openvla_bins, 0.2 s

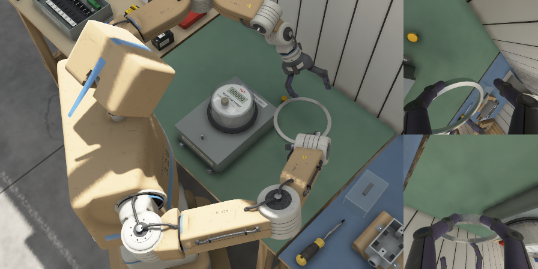R 307 37 1456, 8 0 100, -100 1 8, 36, tips 0 -28 145, 0 24 144. L 348 -138 1528, 52 65 55, 83 -24 -50, 90, tips 0 51 146, 0 -55 146. Base. Camera 1439, -6 -51 -86

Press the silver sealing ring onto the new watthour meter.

114 114 115 129 127 128 71 128 125 129 128 132 129 112 113 116 128 127 127 150 128 128 128 128 129 129 128 128 128
